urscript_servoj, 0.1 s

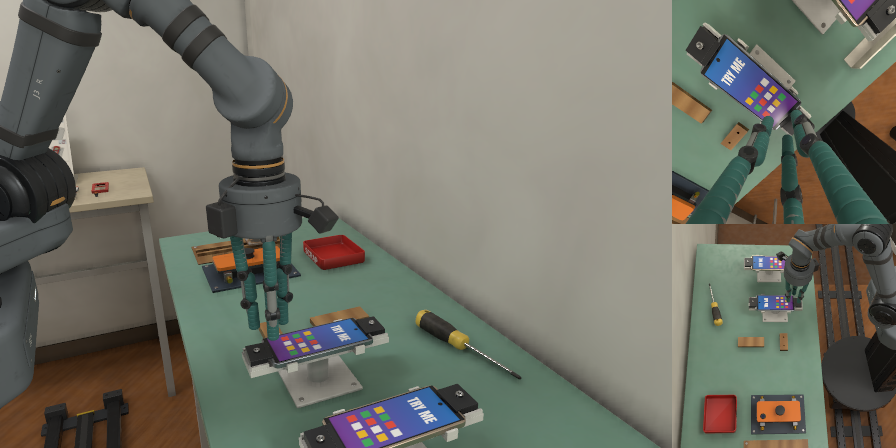R joints -47 80 21 116 -13 51 144, 435 -55 962, 0 1 -100, -18 -98 -1, 30. Torso joints 769. Base. Camera 241 -630 1307, 44 84 -33, 88 -47 -2
servoj([-0.8230, 1.3956, 0.3596, 2.0256, -0.2190, 0.8840, 2.5129])
rq_move(194)
set_torso([0.769])
set_base([0.000, 0.000, 0.0000])

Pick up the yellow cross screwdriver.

servoj([-0.7408, 1.2454, 0.4348, 1.8527, -0.2170, 0.9887, 2.3809])
rq_move(123)
set_base([0.000, 0.000, -0.0001])
